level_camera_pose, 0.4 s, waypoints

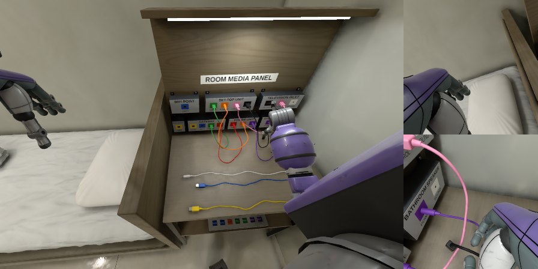R 333 497 473, -27 85 45, 95 31 -2, 8, tips 17 31 106, 18 63 108, 6 44 74, -10 40 66. L -320 189 216, 0 100 0, 45 0 -89, 96, tips 15 12 123, 21 -106 124, 4 -106 125, -13 -107 122. Base. Head -27 46. Camera 1376, 0 72 70, 100 0 0
R583624368473585545595531498008t500500500i500500500m500500500r500500500 L420547304500600500545500411096t500500500i500500500m500500500r500500500 B500500500 E500500

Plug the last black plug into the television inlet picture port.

R583625368473585545595531497002t500505500i500495500r500499500
